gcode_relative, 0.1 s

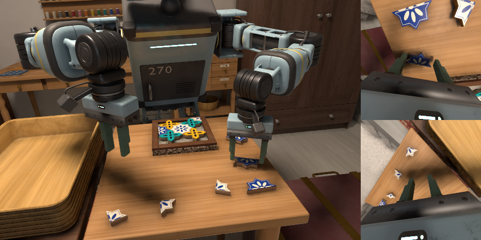R 619 -196 148, 0 -2 -100, -62 -79 2, 34. L 564 138 36, -1 1 -100, -43 -90 0, 68. Base. Camera 1103 -120 432, -89 13 -43, 16 99 -5

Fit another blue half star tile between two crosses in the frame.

T2 G91 G1 X-0.1 Y0.2 Z-3.7
